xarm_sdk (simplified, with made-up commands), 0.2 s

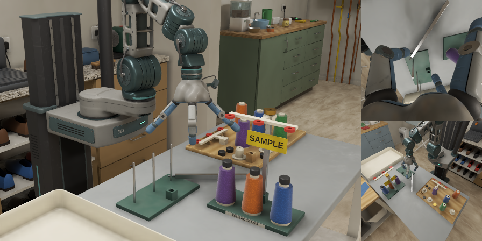R 498 -61 961, 10 -7 -99, 54 -83 11, 84, tips 0 -50 158, 124 0 138, 0 53 158, -124 0 138. Base. Camera 1130 -1015 1398, -55 77 -33, 81 58 1
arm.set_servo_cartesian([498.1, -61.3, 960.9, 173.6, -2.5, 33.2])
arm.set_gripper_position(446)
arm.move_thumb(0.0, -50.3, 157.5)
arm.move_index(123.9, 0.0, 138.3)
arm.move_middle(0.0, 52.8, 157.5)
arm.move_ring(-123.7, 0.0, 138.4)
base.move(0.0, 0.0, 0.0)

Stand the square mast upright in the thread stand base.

arm.set_servo_cartesian([496.3, -56.6, 936.8, 174.0, -0.7, 39.2])
arm.set_gripper_position(334)
arm.move_thumb(0.0, -38.3, 157.5)
arm.move_index(124.1, 0.0, 138.0)
arm.move_middle(0.0, 40.8, 157.5)
arm.move_ring(-124.1, 0.0, 138.2)
